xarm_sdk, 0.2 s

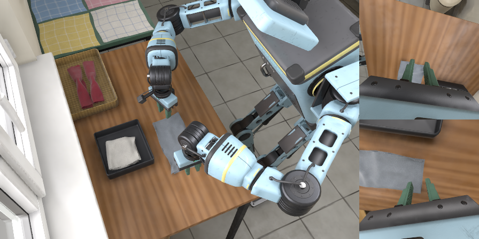R 500 -111 61, -2 3 -100, 34 -94 -3, 33. L 513 179 114, -1 0 -100, 100 0 -1, 25. Base. Camera 751 629 1148, -22 -52 -83, -92 39 0
right.set_servo_cartesian([500.0, -110.9, 61.5, -178.1, 0.5, 19.6])
right.set_gripper_position(253)
left.set_servo_cartesian([513.1, 179.4, 113.5, -179.3, 0.2, 89.8])
left.set_gripper_position(191)
base.move(0.0, 0.0, 0.0)

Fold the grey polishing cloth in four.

right.set_servo_cartesian([496.7, -110.8, 48.5, -177.7, 0.2, 10.1])
